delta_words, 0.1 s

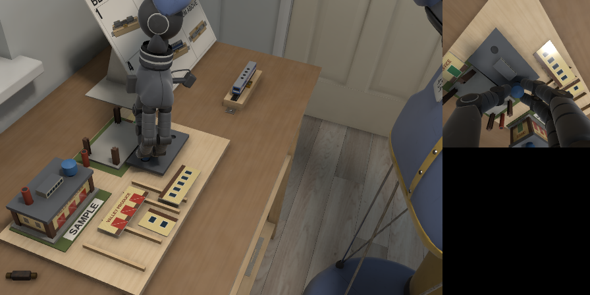R -116 602 670, -13 98 -14, 40 -8 -91, 15, tips 0 -20 176, 15 18 178, -15 17 178. Camera 667, 4 67 74, 100 -6 0

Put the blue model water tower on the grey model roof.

R down 3 close 15t500507498i500495498m500495498
